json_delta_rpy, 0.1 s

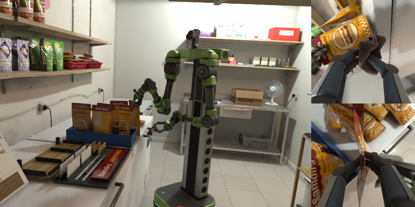R 481 -172 1096, 7 -42 -91, -99 -17 1, 0, tips 0 -6 146, 12 7 148, -12 8 149. L 335 -77 927, 94 -31 -14, 4 51 -86, 0, tips 0 11 145, 12 -7 147, -12 -5 147. Base. Camera 1457 1576 1477, -55 -82 -17, -83 55 6

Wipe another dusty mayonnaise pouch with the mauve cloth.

{"right": {"position": {"x": 0.4, "y": -0.2, "z": 0.8}}, "left": {"position": {"x": 0.0, "y": 1.0, "z": -1.3}}}
